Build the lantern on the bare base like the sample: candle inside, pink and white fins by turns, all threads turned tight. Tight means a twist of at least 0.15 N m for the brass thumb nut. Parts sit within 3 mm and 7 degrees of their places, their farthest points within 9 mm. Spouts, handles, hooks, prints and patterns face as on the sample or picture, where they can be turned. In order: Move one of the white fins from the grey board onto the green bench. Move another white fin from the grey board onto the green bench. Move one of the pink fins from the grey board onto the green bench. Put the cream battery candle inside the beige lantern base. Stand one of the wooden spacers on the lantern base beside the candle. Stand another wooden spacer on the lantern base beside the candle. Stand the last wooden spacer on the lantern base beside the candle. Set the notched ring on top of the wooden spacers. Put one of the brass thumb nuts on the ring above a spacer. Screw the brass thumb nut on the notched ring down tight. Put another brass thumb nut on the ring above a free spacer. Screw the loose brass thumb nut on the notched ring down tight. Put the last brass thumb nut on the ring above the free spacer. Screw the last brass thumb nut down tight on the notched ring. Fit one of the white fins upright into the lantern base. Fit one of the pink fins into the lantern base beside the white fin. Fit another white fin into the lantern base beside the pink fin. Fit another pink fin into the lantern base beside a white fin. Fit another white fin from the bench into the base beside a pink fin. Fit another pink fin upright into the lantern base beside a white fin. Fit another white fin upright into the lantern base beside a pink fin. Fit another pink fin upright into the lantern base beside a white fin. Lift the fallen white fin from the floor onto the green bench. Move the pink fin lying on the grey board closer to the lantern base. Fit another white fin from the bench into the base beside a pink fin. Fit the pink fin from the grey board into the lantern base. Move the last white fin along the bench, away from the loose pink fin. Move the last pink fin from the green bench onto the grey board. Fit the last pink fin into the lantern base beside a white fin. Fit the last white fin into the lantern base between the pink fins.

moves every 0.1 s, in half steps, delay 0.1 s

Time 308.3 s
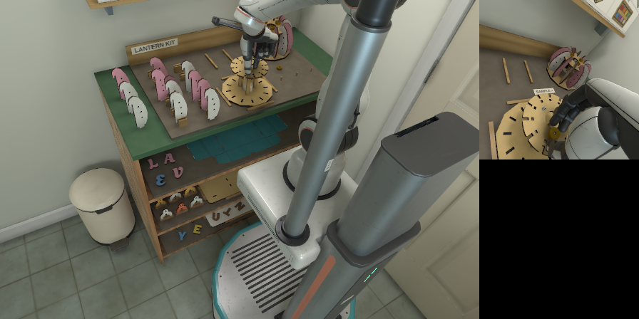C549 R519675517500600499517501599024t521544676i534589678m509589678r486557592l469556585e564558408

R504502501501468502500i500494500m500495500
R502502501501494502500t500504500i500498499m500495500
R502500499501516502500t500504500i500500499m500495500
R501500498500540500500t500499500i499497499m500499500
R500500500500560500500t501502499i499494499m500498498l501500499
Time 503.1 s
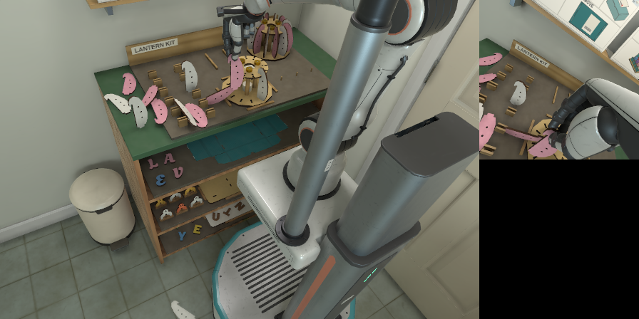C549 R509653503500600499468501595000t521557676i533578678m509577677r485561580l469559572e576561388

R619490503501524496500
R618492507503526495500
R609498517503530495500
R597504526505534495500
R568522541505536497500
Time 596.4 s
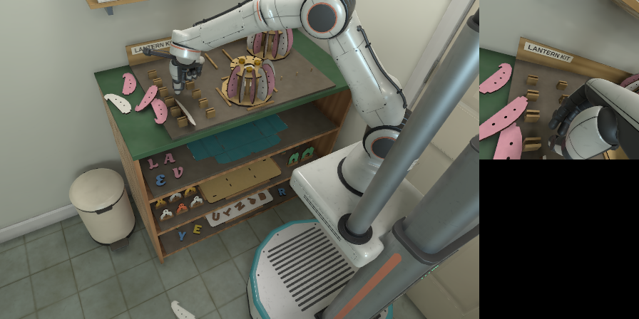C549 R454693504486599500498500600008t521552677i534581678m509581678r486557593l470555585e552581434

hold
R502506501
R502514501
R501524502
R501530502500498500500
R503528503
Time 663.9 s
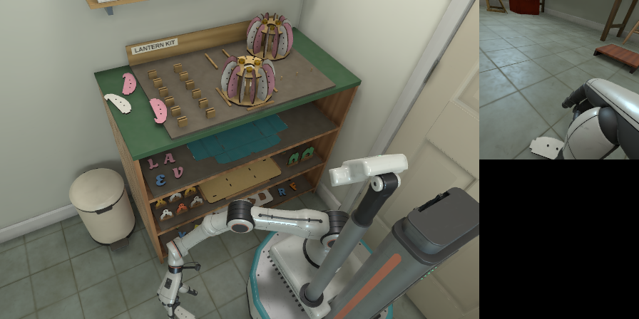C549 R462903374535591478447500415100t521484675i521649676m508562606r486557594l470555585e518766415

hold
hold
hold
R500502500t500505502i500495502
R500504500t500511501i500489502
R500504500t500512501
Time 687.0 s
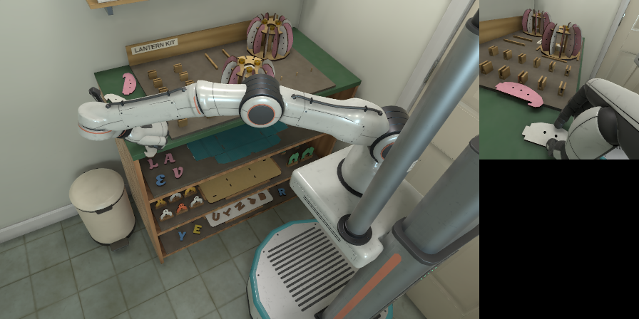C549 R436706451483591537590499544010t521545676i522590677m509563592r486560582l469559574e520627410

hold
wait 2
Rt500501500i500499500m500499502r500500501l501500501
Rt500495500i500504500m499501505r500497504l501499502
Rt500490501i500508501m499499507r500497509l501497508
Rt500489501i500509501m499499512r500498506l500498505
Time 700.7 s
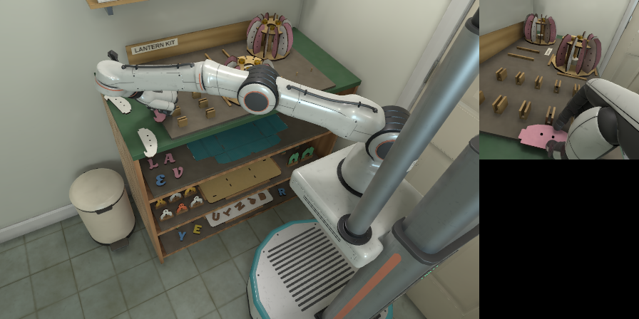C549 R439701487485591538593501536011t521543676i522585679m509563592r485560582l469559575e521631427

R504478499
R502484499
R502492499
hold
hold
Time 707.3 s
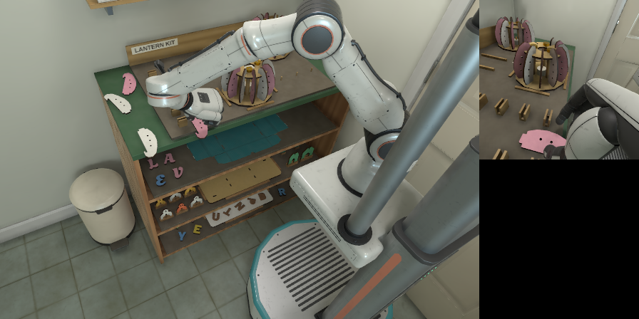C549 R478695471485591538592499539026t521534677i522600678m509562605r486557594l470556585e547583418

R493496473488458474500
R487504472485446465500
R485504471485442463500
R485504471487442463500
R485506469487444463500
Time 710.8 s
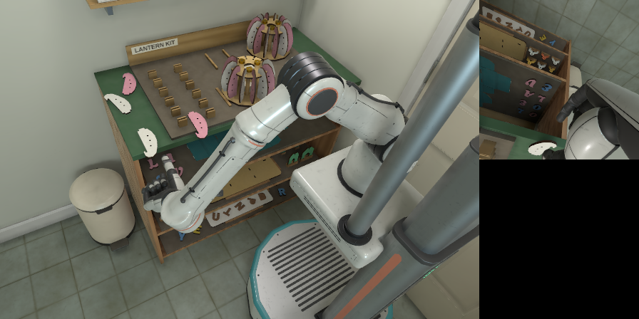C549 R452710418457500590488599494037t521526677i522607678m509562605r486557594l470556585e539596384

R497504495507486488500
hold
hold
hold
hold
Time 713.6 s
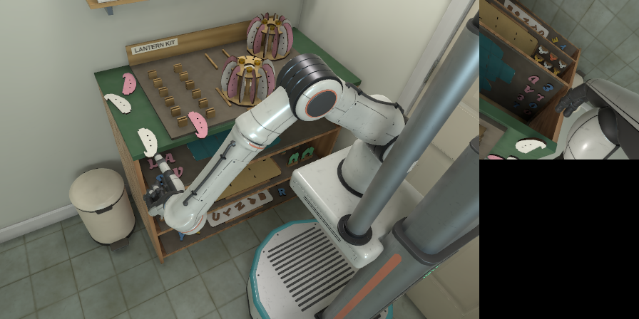C549 R450711418450500587497600498093t522510677i534623678m509626678r486557594l470556585e538597384

R500498506t500509500i500489500m500488500
Rt500508500i500489500m500488500
R501498504t500509500i500488500m500488500
R499498504t500509500i500487500m500488500
R498498506t500509500i500487500m500487500
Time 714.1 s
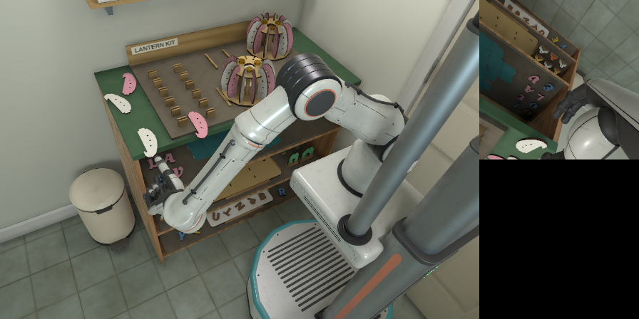C549 R449711419450500586497600498061t522524677i534605678m509607678r486557594l470556585e538597385

Rt500510500i500487500m500487500
R501500504t500511500i500486500m500487500
R499500504t500511500i500493500m500488500
R499498504t500512499i500493499m500494499
R499498504t500501499i500497499m500499499
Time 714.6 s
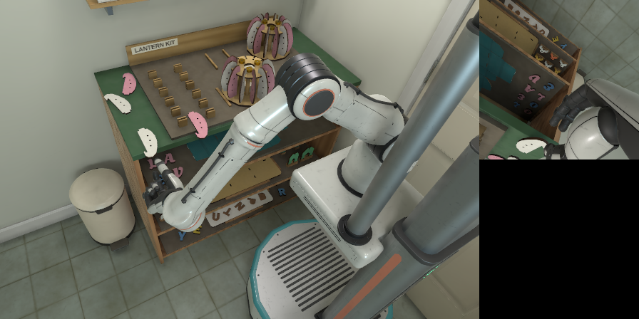C549 R449711420450500587497600498028t522539677i534589678m509588678r486557594l470556585e538597385

R501498504t500506498i499494498m500496498r500500499l500500499
R501498504t500501500i500499500m500498500r500500501l501500500
R499498504t500503501r500500501
R499498504t500502501r500500501l500500501
R499498504t500501500
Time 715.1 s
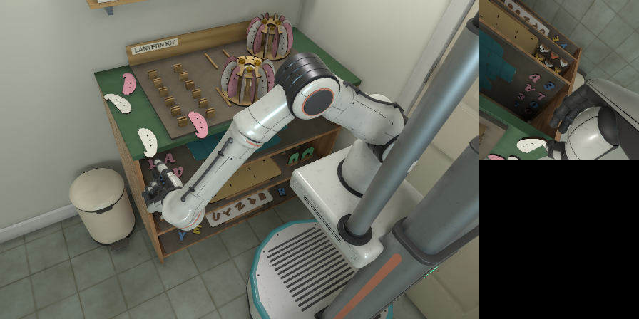C549 R448711421450500587497600498021t522543677i534585678m509586677r486557594l470556585e538597386

Rt500510498i499496499m500496499r500500497l500500498
R501498504t499503500i500501500m500500501r500500499l501500500
R501498504t500506498i499498499m500498499r500500499l501500499
R499498504t500497501i500503501m500502501r500500501l500500501
R499498504
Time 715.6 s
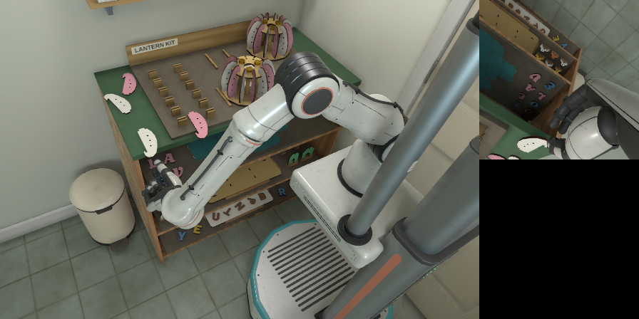C549 R448711422450500587497600498013t522550675i533584677m509584677r486557593l470556584e538597386

R499500504m500502501
R501500504
R501498504
R501498504
R499498504
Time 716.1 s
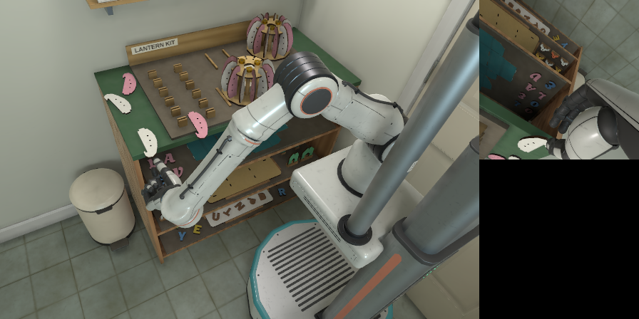C549 R447711423450500587497600498018t521546677i533586678m509586678r486557594l469556585e537597387

R499498504
R499498504
R501498504
R501500504
R499498504
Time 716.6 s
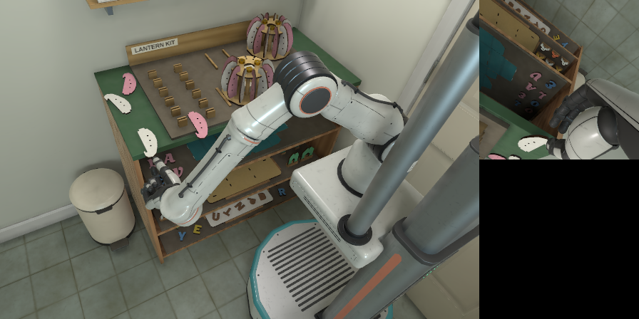C549 R447711424450500587497600498018t522546677i533586678m509586678r486557594l469556585e537597387

R499498504
hold
hold
hold
R498500508
R493500517
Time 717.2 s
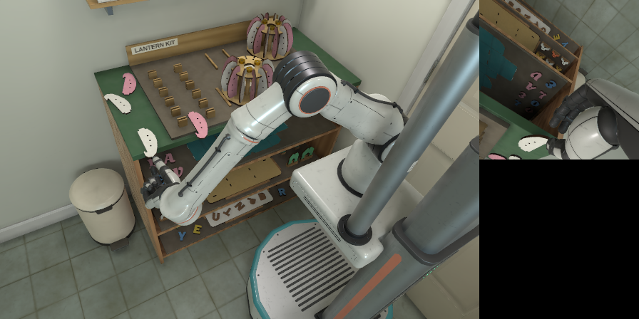C549 R446711425450500587497600498018t522546677i533586678m509586678r486557594l469556585e537597388

R492500523500502500500
R491500525
R489500526
R487498525
R490498522
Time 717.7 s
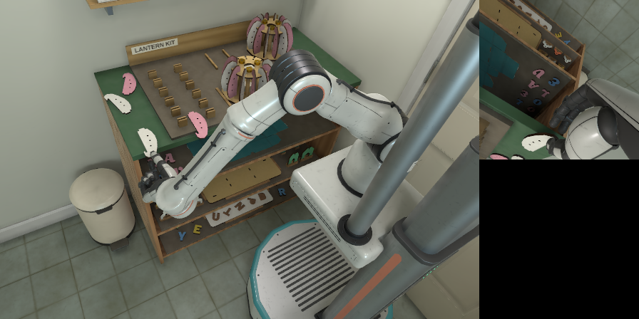C549 R443712431451500587497600498018t522546677i533586678m509586678r486557594l469556585e535599391

R493498519
R495498511
hold
hold
Rt500503500i500497500m500497500
Rt500505500i500495500m500495500
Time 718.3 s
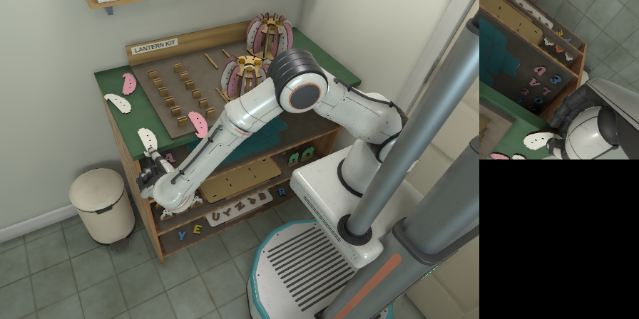C549 R441712434451500587497600498018t522546677i533586678m509586678r486557594l469556585e534599392

Rt500505500i500494500m500495500
Rt500505500i500494500m500494500
Rt500504500i500494500m500494500
Rt500504500i500494500m500494500
Rt500501499i500498499m500499499
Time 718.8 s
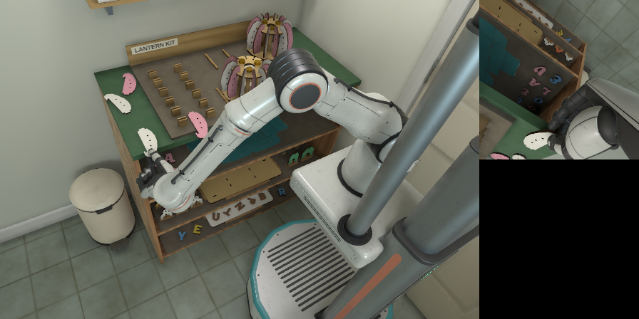C549 R441712434451500587497600498004t522553677i533578679m509578679r486557594l469556585e534599392

Rt501510497i499496498m499496498r500500498l501500498
Rt502520493i498493496m499492495r500500496l501501496
Rt502525490i498489495m499489494r500500496
Rt502524491r500500496l501501496
Ri498488495m499488494r500500496l501501497
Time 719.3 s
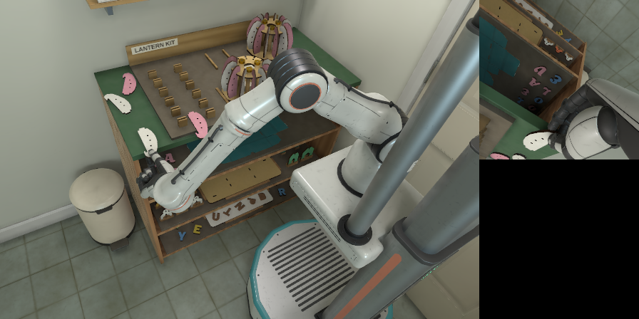C549 R441711434451500587497600498000t522555676i534577678m509577678r486557590l470557581e534599392

Ri497488496r500500496l501501497
R502496501r500501496l500501497
R502492501r500501496l500501497
R502484501
R504478501r499501496l500501497
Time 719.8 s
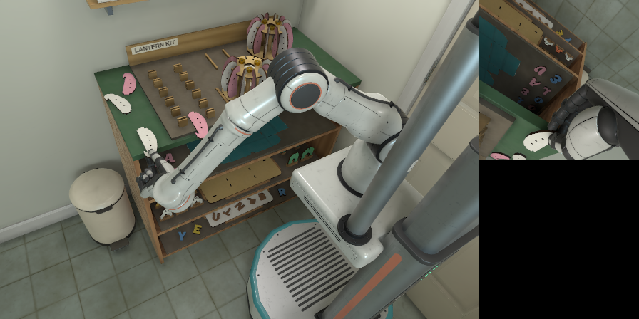C549 R441711434451500587497600498000t522555676i533576678m509577678r486558584l470558576e535598393

R504468501
R502462501
R500456500r500502498l500500498
R502460501
R502474501
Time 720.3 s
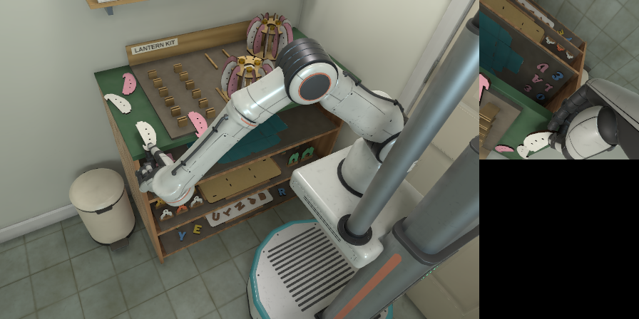C549 R441701434450500587497600498000t522555676i533576678m509577677r486559580l469559573e539592394

Rr499502499
hold
hold
R503494511498508506500t503527489i497486494m499487493
R506488524496518515500t504533486i496483493m499484492
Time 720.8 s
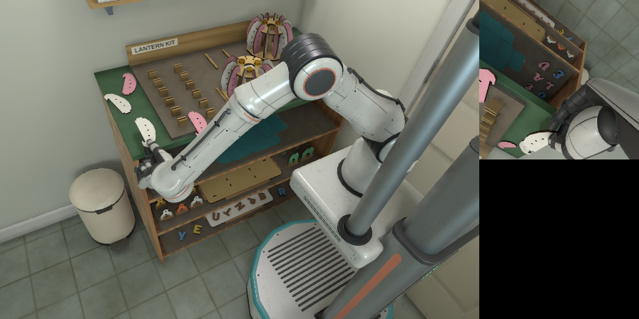C549 R441699434451500587496600498000t522555676i533576678m509577677r485561579l469559572e539592394

R508480546489530526500t504534485
R512474565484542535500i496482493m498483492
R514468578483550541500t504534485
R515466585484554543500
R515464585486554546500
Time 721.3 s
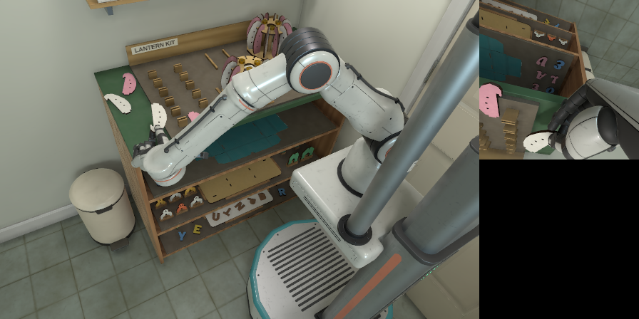C549 R446694450485502599466594493000t521555676i533576678m507576678r485561579l469559572e539591401

R517464585486552546500
R517464583488552546500
R517462585489552549500
R519464584491552547500
R521464584493550548500
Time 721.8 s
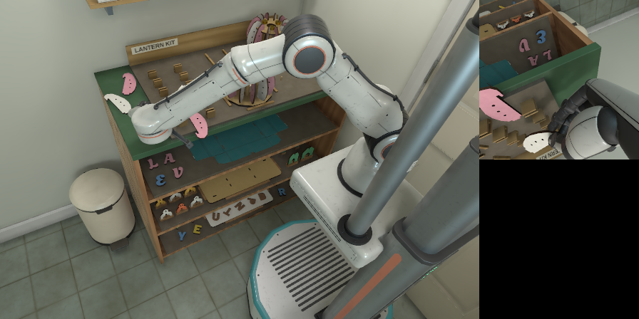C549 R452685473531519593429569510000t521555676i533576678m507576678r485561579l469559572e540589412

R521464582493550548500
R521464584495552548500
R522464580497552549500
R525468577499550549500
R526468573501550550500
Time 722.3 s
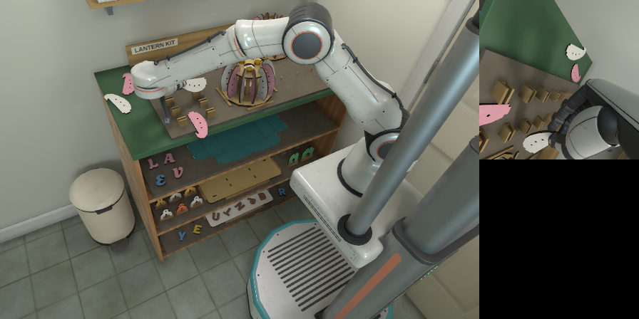C549 R458678494557546568418535545000t521555676i533576678m507576678r485561579l469559572e542588423

R526470571501550550500
R527472563502550548500
R527474561504552549500
R528476557504552549500
R529478553504552547500
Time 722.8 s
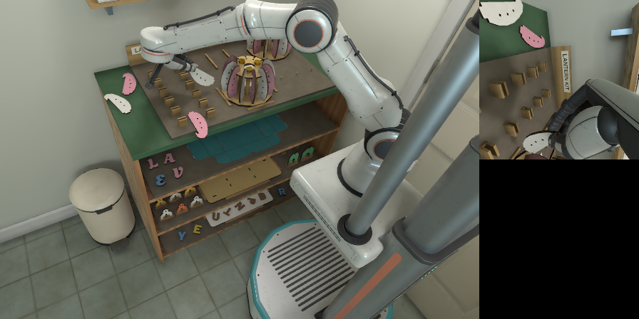C549 R465673511555573539442500581000t521555676i533576678m507576678r485561579l469559572e546587431

R532478552504552547500
R533482548504552547500
R535482547505554545500t503535485i496482492
R537482547505556543500
R539482548505558543500
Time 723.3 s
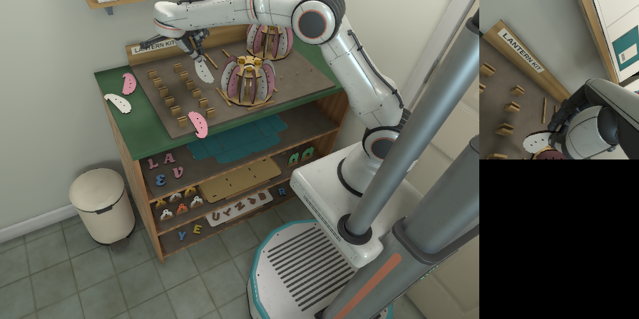C549 R472669524532593519493482598000t521555676i534576678m507576678r485561579l469559572e550586438

R543484547504558540500
R552484547504560538500
R562486548503560534500
R580486550499560527500
R593488548495554519500
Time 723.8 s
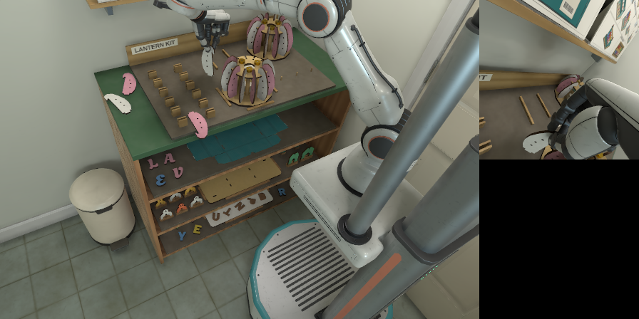C549 R484666537504599512552488584000t521555676i534575678m507576678r485561579l469559572e555585445

R591490533490540508500
R581494515488524499500
R558500499492512498500
R534504488497504497500
R515502490
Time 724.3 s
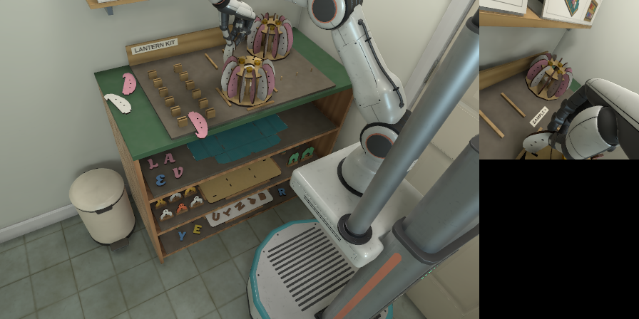C549 R503665542499600504574498567000t521555676i534575678m507576678r485561579l469559572e561582448

hold
hold
R503498497
hold
R505498495501500498500
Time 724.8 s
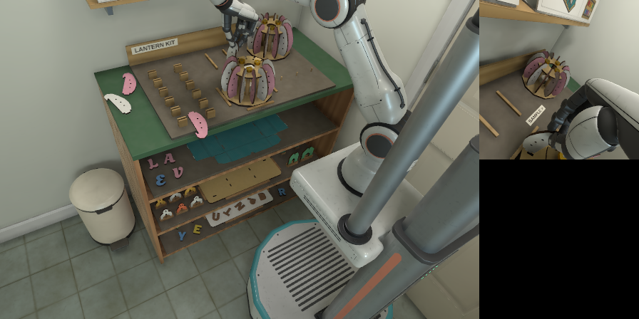C549 R504665541501600504574497567000t521555676i534575678m507576678r485561579l469559572e561582448

R505502495503500497500m501484491
R506504493503500497500i495481492
R508506494
R507506496i495481491m498485492
R507508496
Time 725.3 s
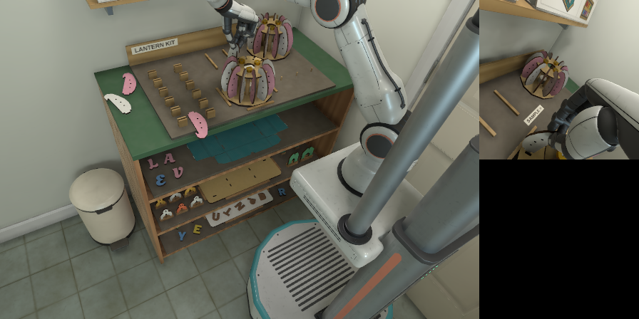C549 R505666540503600505574494567000t522555676i533575678m511576678r485561579l469559572e561582447

R508508494
R508508494
R508510494
R508512494
R508510494
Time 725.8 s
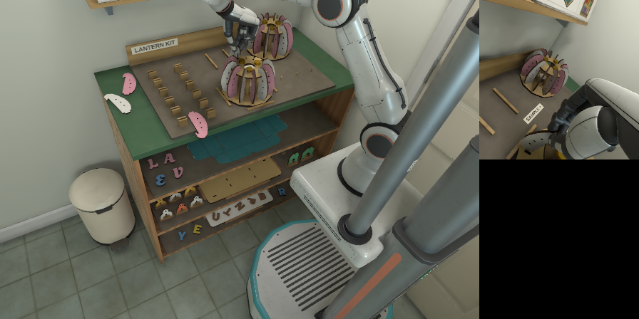C549 R506669539503600505574494567000t522555676i533575678m511576678r485561579l469559572e562581446

R506510493
R505512495
R505512497
R502512499
R502512499i496482492
